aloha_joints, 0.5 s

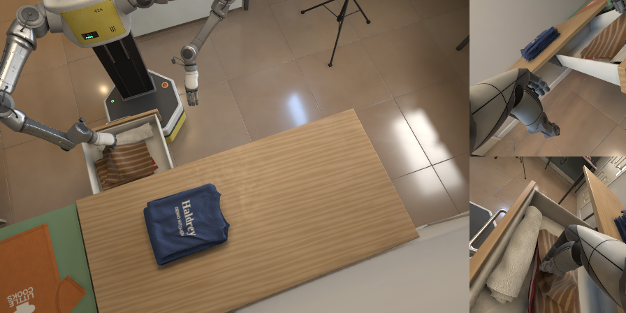R joints 78 51 -128 96 -46 7 117, 499 -166 775, -3 -15 -99, 21 96 -15, 0, tips 17 39 136, 18 53 135, 7 49 68, -11 47 60. L joints 11 83 -73 130 -29 -41 100, 404 314 832, 17 -4 -98, -95 26 -17, 79, tips 11 -3 134, 25 -99 135, 7 -99 135, -11 -99 131. Torso joints 773. Base. Camera 1333 218 2459, -31 11 -94, 34 94 0
[0.199, 1.441, -1.282, 2.264, -0.515, -0.711, 1.741, 0.77, 0.011, -0.003, 0.134, 0.025, -0.099, 0.135, 0.007, -0.099, 0.135, -0.011, -0.099, 0.131, 1.363, 0.885, -2.230, 1.668, -0.811, 0.120, 2.036, 0.00, 0.017, 0.039, 0.136, 0.018, 0.053, 0.135, 0.007, 0.049, 0.068, -0.011, 0.047, 0.060, 0.773, 0.000, 0.000, 0.000]

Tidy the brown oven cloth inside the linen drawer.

[0.200, 1.440, -1.283, 2.264, -0.514, -0.711, 1.740, 0.77, 0.011, -0.003, 0.134, 0.025, -0.099, 0.135, 0.007, -0.099, 0.135, -0.011, -0.099, 0.131, 1.307, 0.888, -2.198, 1.648, -0.808, 0.106, 2.010, 0.00, 0.019, 0.064, 0.128, 0.022, 0.035, 0.127, 0.007, 0.049, 0.068, -0.011, 0.047, 0.060, 0.773, 0.000, 0.000, 0.000]
